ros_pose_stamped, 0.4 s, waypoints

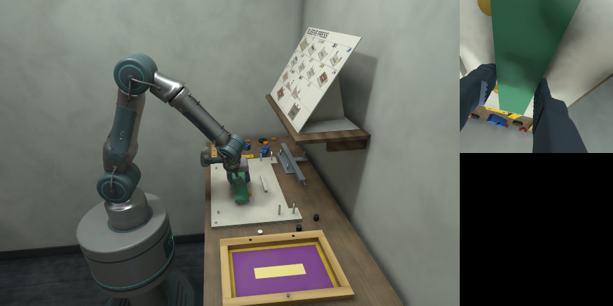R 449 88 850, 1 50 -86, -100 0 0, 54. Base. Camera 404 -854 1491, 4 88 -48, 100 -7 -6
pose: {position: {x: 0.4488, y: 0.0884, z: 0.8504}, orientation: {x: -0.682, y: 0.684, z: 0.182, w: 0.186}}
gripper: {position: 0.0542}
base: {forward: 0.0000, left: 0.0000, turn_left: 0.000}

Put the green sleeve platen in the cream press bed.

pose: {position: {x: 0.4483, y: 0.0883, z: 0.8403}, orientation: {x: -0.682, y: 0.684, z: 0.181, w: 0.186}}
gripper: {position: 0.0457}
base: {forward: 0.0001, left: 0.0000, turn_left: 0.000}
